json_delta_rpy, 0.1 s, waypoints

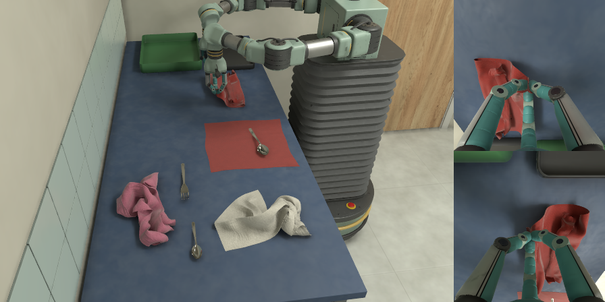R 600 -116 71, 1 1 -100, -86 50 0, 0, tips 0 -4 147, 8 6 147, -8 6 147. L 597 102 70, 1 0 -100, 87 49 0, 0, tips 0 5 147, 7 -5 147, -7 -6 147. Base. Camera 747 1569 874, -11 -79 -61, -99 13 0

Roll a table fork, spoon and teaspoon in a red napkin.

{"right": {"position": {"x": -15.0, "y": -1.9, "z": 17.6}, "rotation": {"roll": 0.0, "pitch": 0.1, "yaw": 0.0}, "grip": 0.37, "thumb": {"thumb_x": 0.0, "thumb_y": 34.8, "thumb_z": -28.8}, "index": {"index_x": -39.4, "index_y": -24.2, "index_z": -41.7}, "middle": {"middle_x": 39.0, "middle_y": -23.9, "middle_z": -41.9}}, "left": {"position": {"x": -14.6, "y": 1.0, "z": 15.6}, "rotation": {"roll": 0.0, "pitch": -0.1, "yaw": 0.0}, "grip": 0.37, "thumb": {"thumb_x": 0.0, "thumb_y": -35.0, "thumb_z": -29.0}, "index": {"index_x": -38.5, "index_y": 23.4, "index_z": -42.5}, "middle": {"middle_x": 39.0, "middle_y": 25.0, "middle_z": -42.0}}, "base": {"forward": 0.0, "left": 0.1, "turn_left": 0.0}}
